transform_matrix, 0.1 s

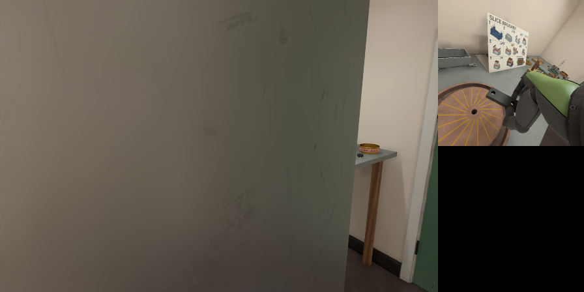R 522 -526 145, 15 -7 -99, 8 -99 8, 10, tips 18 30 106, 17 64 108, 6 45 63, -10 43 56. Base. Camera -174 80 438, 57 -79 -25, -82 -57 -5
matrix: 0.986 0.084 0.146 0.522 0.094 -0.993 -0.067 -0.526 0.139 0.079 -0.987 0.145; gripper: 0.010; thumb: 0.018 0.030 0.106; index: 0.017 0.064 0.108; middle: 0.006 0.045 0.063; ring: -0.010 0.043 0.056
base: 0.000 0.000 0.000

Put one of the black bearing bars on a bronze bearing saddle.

matrix: 0.986 0.086 0.146 0.523 0.095 -0.993 -0.063 -0.528 0.140 0.076 -0.987 0.144; gripper: 0.000; thumb: 0.018 0.036 0.103; index: 0.019 0.057 0.105; middle: 0.006 0.045 0.064
base: 0.026 -0.001 -0.084
